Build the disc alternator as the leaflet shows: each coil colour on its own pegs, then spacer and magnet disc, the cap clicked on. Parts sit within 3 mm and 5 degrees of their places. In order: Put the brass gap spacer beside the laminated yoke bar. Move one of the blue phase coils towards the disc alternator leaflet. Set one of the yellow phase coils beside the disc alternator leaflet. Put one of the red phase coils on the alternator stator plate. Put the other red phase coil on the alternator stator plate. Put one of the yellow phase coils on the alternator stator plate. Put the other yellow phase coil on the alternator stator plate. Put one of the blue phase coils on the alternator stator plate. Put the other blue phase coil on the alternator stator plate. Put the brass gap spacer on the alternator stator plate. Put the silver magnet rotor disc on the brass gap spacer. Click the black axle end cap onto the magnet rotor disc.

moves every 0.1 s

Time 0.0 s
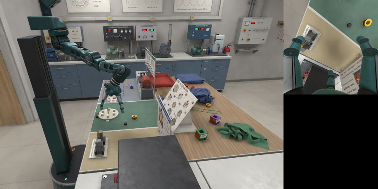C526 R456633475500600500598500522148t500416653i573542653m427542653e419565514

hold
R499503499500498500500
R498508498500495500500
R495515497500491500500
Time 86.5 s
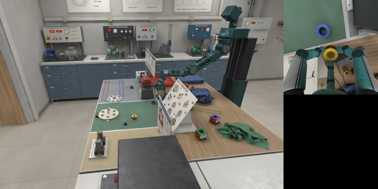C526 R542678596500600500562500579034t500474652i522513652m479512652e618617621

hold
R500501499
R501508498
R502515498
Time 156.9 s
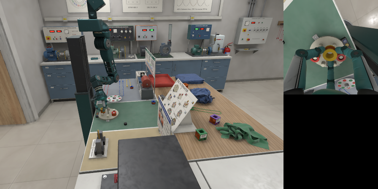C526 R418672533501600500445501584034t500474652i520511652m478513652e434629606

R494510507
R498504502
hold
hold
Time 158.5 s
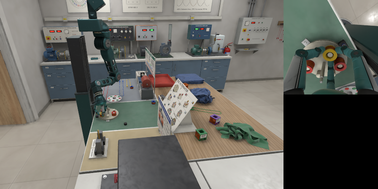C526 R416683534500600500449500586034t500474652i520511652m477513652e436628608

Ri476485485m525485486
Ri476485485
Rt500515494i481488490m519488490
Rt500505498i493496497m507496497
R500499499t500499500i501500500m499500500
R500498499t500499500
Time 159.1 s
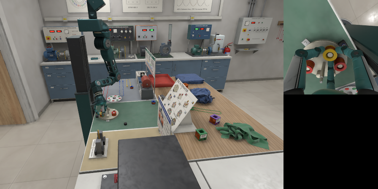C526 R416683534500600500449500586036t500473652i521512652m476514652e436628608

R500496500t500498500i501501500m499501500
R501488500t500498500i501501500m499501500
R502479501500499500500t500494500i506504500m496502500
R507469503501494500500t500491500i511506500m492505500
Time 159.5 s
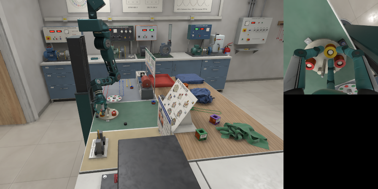C526 R416678534500600499448500586042t500469652i523513652m474515652e436628608

R513463505502488499500m493504500
R518469506502484498500
R521480507502482498500
R522489508503481498500t500500501
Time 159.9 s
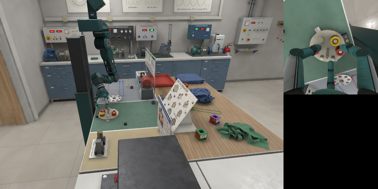C526 R423666536501600501432500573059t500462652i533519652m467519652e432629607

R523494509503480498500
R523497509502480497500
R523498509501480497500
R524498510501480497500
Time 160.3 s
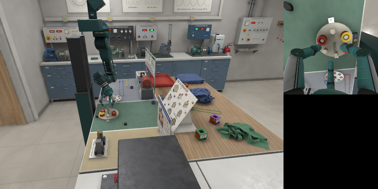C526 R433664540503600505414500551060t500462653i533519652m467519652e428630607

R524499510502481497500
R524500510502481497500
R524500511501481497500
R525499512500480497500
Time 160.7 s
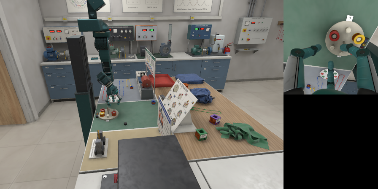C526 R443664545504600508403502525060t500462653i533519652m467519652e422630607

R525499512500480497500
R526500513500481497500
R527500514500481497500
R527499514500480497500
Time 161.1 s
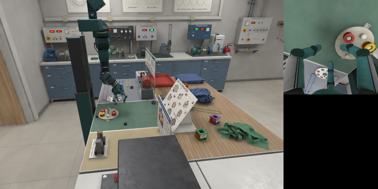C526 R453664551505600509400505496060t500462653i533519652m467519652e415630604

R527499514500480497500
R527499515500481497500
R527499516500481497500
R528499516500480497500
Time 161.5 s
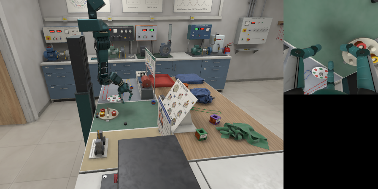C526 R465663557506599509406508468060t500462653i533519652m467519652e411632597

R528499516500480497500
R529499516499481497500
R529499517499481497500
R529499517499481498500
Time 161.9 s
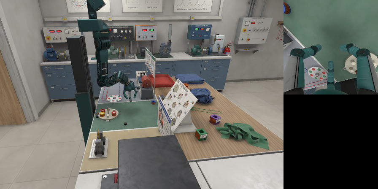C526 R476663564506599510419511443060t500462653i533519652m467519652e413633588

R529499517499480498500
R529500517499480498500
R529500517499480497500
R529500517499481497500
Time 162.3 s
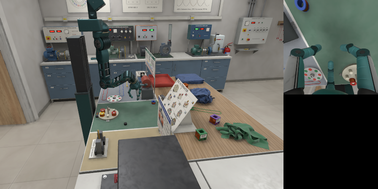C526 R488663571506599509439511422060t500462653i533519652m467519652e421634581

R530500518499481498500
R530501518499480499500
R531501518499480498500
R532502518499481498500
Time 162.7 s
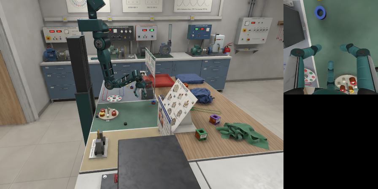C526 R501663579506599508463510407060t500462653i533519652m467519652e434633576

R533503518499481499500
R534504518498480499500
R536505518498480499500
R538507517498481499500
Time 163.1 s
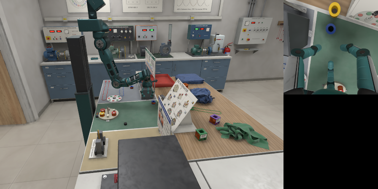C526 R515665587504600507491507401060t500462653i533519652m467519652e449630575

R541509517497481499500
R545514517497481500500
R547517515496482501500
R544519511496486502500
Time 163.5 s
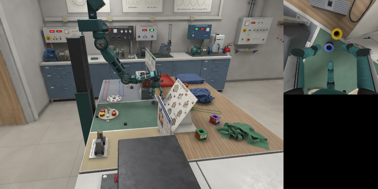C526 R533671593502600503518503402060t500462653i533519652m467519652e470620578

R536517508497490502500
R520511504
hold
R499500499500500499500
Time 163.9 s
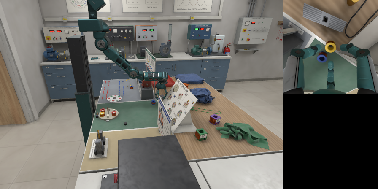C526 R543675596499600500527501404060t500462653i533519652m467519652e482610579

R499499499
R500502500t500504500i498499500m502499500
R500512500t500506500i496498500m504498500
R500520501t500506500
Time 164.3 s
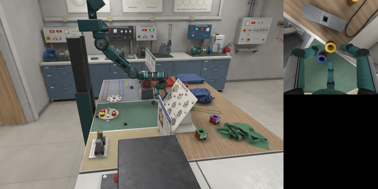C526 R543677596500600500527500404055t500466653i531518652m469518652e482610579

R499523500t500506500i496498500m504498500
R499520500t500506500i496498500m504498500
R499514500t500506500i496498500m504498500
R500509500t500506500i496498500m504498500
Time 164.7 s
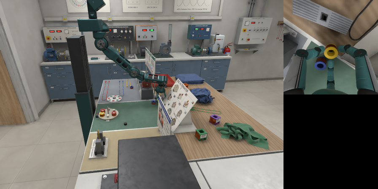C526 R542685596500600500527500404043t500473653i527516652m473516652e484608579

Rt500506499i496498500m504498500
Rt500501499i496498500m504498500
Rt500499500i501500500m504498500
Rt500508497i491495496m509495496
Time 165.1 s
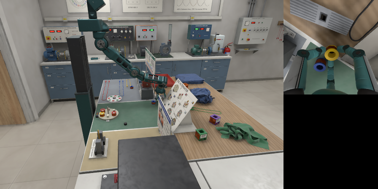C526 R543686596500600500527500404038t500475653i525515653m476514653e485607579

Rt500517493i480489490m519489490
Rt500517493i479488490m519489490
Ri481489491m518490491
R500499500i480489491
R500496500m519490491
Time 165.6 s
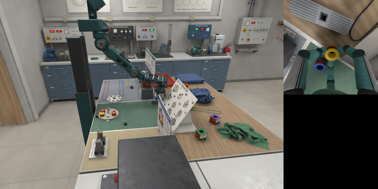C526 R543686596500600500527500404034t500478652i524514652m478513652e485607579

R500489500t500516493i479488490
R498481500500501500500m520489490
R489476498500505500500i478488490
R480475496500509500500t500518492i477487489m522488489
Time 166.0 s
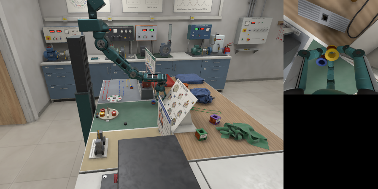C526 R541680595500600500524500403034t500478652i524514652m478513652e480612579

R471479493500513500500t500520490i474486486m524487486
R463486491500517500500t500521490i473485486m525486486
R458493490500519500500m525486486
R457496490500520500500i473485485m525486486
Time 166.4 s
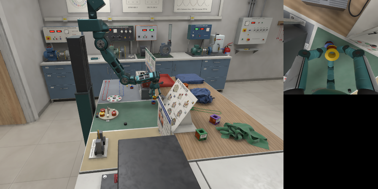C526 R527673592501600500502500400033t500478652i524514652m478513651e462625578

R459498488500520500500
R459499486500520501500
R460499485500519501500
R461499484500519500500
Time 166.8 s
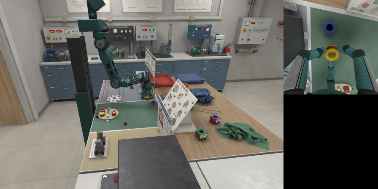C526 R510672586501600500474501403033t500478652i524514652m478513651e442632577

R461499483500519500500
R461499482500520501500i473486485m525487486
R462499482500520501500i473486485m525487486
R462499482500519501500i473486485m525487486
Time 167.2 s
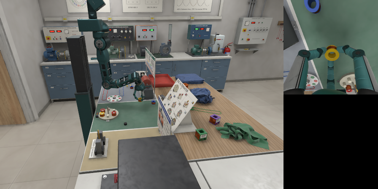C526 R494672579501600501448501415033t500478652i524514652m478513651e423634580

R462499481500519501500i473486485m525487486
R462498481500519500500i473486485m525487486
R463498481499519500500i473486485m525487486
R463498481499519501500i473486485m525487486
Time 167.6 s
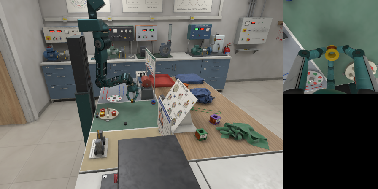C526 R478671571502600501426502432033t500478652i524514652m478513651e408633587

R463499481499519501500i473486485m525487486
R463499481500520501500i473486485m525488486
R463499481500520501500i473486485m525488486
R463500481499519501500i473486485m525488486
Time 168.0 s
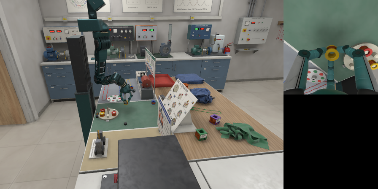C526 R463670563501600501410502456033t500478652i524514652m478513651e403629601

R463502482499519501500i472487486m525488487
R464503482499519501500i472487486m525488487
R466505483499518501500i472487485m525488486
R468507484499517501500i472487485m525488486
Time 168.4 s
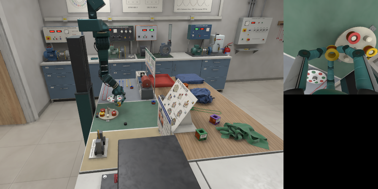C526 R448671555501600500402501482033t500478652i524514652m478513651e413626614

R473508488499514501500i472487485m525488486
R479507491500511501500i472487486m525488487
R488505494500506501500i472487485m525488487
R494503497i472487485m526488487
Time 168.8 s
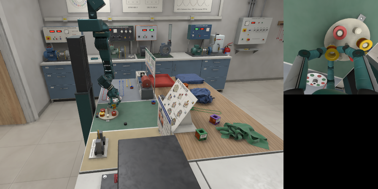C526 R439674551501600500400501499033t500478652i524514652m478513651e424626616

Ri472487485m526488487
R500500500500500501500i472487485m526489486
Ri472487485m526489486
Ri472487485m526489486
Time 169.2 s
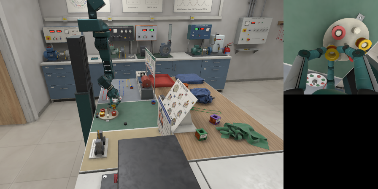C526 R439674551500600500400500499033t500478652i524514652m478513652e423626616

Ri472487485m526489486
R501500500i472487485m526489486
R503502500i472488485m526489486
R503504500i472488485m526489487
R501505500t500521489i472488485m526489487
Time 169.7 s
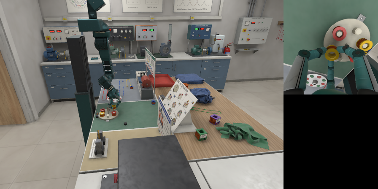C526 R440675551500600500400500499033t500478652i524514652m478513652e422626616

R500507500i472488485m526489487
R500509500i472488485m526489486
R500511500i472488485m526489487
R500512501i472488485m526489487
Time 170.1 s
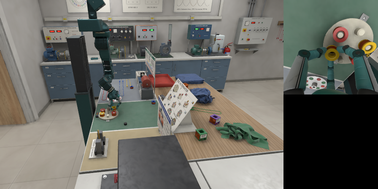C526 R440679551500600500400500499033t500479652i524514652m478513652e422626617

R500511500i472488485m526489487
R500509500i471488485m526489487
R500505500i471488485m526490487
R500502500i471488485m526490487
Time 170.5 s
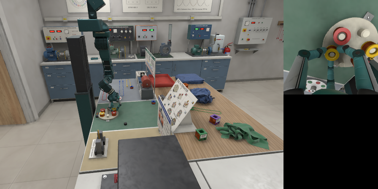C526 R440683551500600500400500499033t500479652i524514652m478513652e422626617

Ri471488485m526490487
Ri471488485m526490487
Rt500519490i473488486m525489488
Rt500510496i486494495m513495495
Rt500499500i500500501m500500501
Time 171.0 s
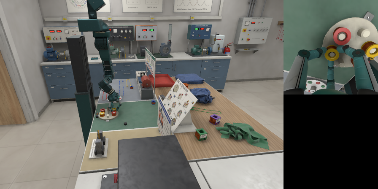C526 R440683551500600500400500499034t500478652i524514652m477513652e422626617

R500499500i501500500m499500500
R500498500t500499500i501501500m499501500
R501493500t500499499i501501499m499501499
R501485501500499500500t500497499i502501499m498501499
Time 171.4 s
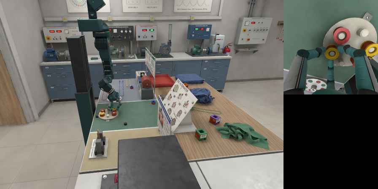C526 R440681551500600500400500499039t500476652i526515652m475514652e422626617

R505478505501495500500t500488500i508505499m492505499
R512476510502489501500t500487501i509505500m491505500
R517480514503484502500t500490501i505503501m494504501
R520487517503482502500
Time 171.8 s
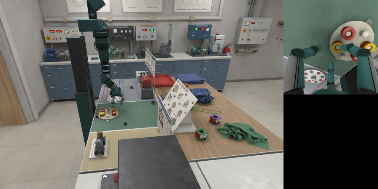C526 R445672556498600502402498482060t500463652i534520652m467519652e416626615

R521493519504481501500
R521496520504481500500
R520497520504481500500
R519498520504481500500
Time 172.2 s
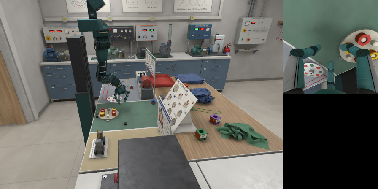C526 R453670565495600506411498455060t500462652i533519653m467519652e405628607

R518499520505481500500
R517500521505481500500
R515500522504481499500
R514500523504481499500
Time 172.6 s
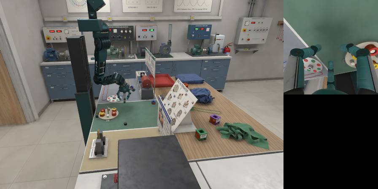C526 R460670574493599510426501432060t500462652i533519653m467519652e402630598

R513499524504481499500
R512500525504481499500
R510500526504481498500
R508500527504481498500
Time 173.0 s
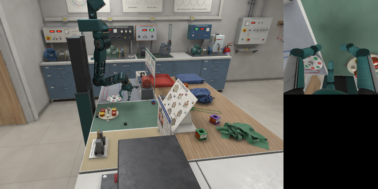C526 R464670584491599512448506415060t500462652i533519653m467519652e402631590

R507500528504481497500
R506500530504481497500
R504500531503481497500
R503499531503481497500
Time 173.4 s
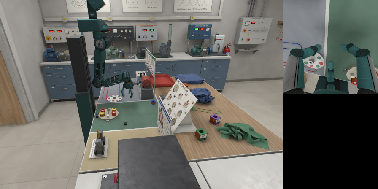C526 R466670597491599513474511404060t500462652i533519653m467519652e404632584

R503499532503481497500
R502500532503481497500
R501500534502481497500
R500500535502481497500
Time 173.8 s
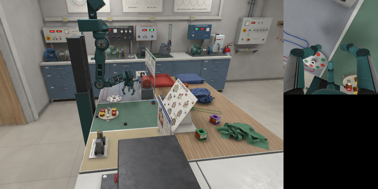C526 R467670611491599513502513401060t500462652i533519653m467519652e408633579

R500499535502481496500
R500499536502481496500
R500499536502481496500
R499499537502481497500
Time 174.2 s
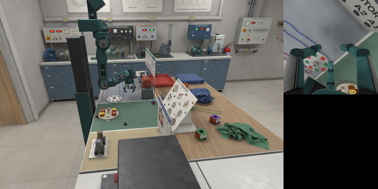C526 R466670626493599513530514406060t500462652i533519653m467519652e416634578

R500499537502481497500
R500500538501480497500
R500500538501481497500
R500500539501481497500
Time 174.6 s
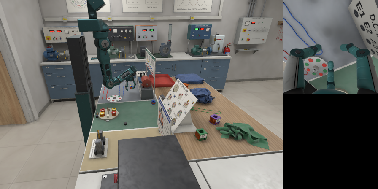C526 R466670642494599512555513418060t500462652i533519653m467519652e426634583

R500500540500481496500
R501500541500481496500
R501501541500481497500
R501502542499481497500
